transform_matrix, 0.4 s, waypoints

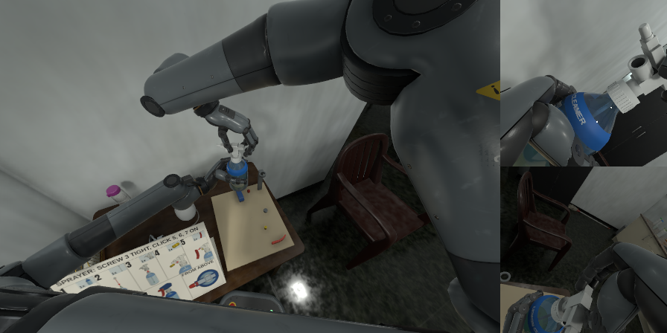R 495 82 475, -2 -2 -100, 3 -100 2, 24, tips 0 28 120, 25 61 122, 6 77 124, -15 74 121. L 503 70 357, 8 -100 -2, -100 -8 -1, 59, tips 9 -2 124, 26 -77 124, 6 -78 125, -16 -82 122. Base. Head 6 49. Camera 128 8 804, 66 7 -75, 10 -100 0
right matrix: 0.999 0.034 -0.019 0.495 0.034 -0.999 -0.017 0.082 -0.019 0.016 -1.000 0.475; gripper: 0.024; thumb: 0.000 0.028 0.120; index: 0.025 0.061 0.122; middle: 0.006 0.077 0.124; ring: -0.015 0.074 0.121
left matrix: -0.008 -0.997 0.081 0.503 -0.022 -0.081 -0.997 0.070 1.000 -0.010 -0.021 0.357; gripper: 0.059; thumb: 0.009 -0.002 0.124; index: 0.026 -0.077 0.124; middle: 0.006 -0.078 0.125; ring: -0.016 -0.082 0.122
base: 0.000 0.000 0.000
head: 0.100 0.849

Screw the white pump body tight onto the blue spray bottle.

right matrix: 1.000 0.005 -0.030 0.493 0.005 -1.000 -0.018 0.082 -0.030 0.018 -0.999 0.475; gripper: 0.065; thumb: 0.025 0.003 0.122; index: 0.028 0.093 0.124; middle: 0.006 0.078 0.124; ring: -0.016 0.078 0.121
left matrix: 0.007 -0.994 0.109 0.506 -0.032 -0.109 -0.994 0.070 0.999 0.004 -0.032 0.356; gripper: 0.044; thumb: 0.018 -0.030 0.125; index: 0.025 -0.062 0.122; middle: 0.006 -0.068 0.122; ring: -0.016 -0.076 0.120
head: 0.101 0.848
